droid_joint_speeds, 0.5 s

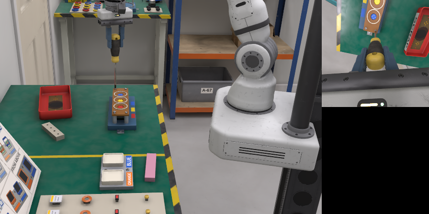R joints 12 18 107 0 54 43, 535 -104 228, 1 0 -100, 82 57 1, 31. Torso joints 500. Base. Camera 135 1241 691, 15 -88 -45, -98 -19 4

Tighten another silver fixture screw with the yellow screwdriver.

[-0.01, -0.01, 0.02, -0.01, 0.00, 2.16, 1.00, 0.000, 0.000, 0.000, 0.000]
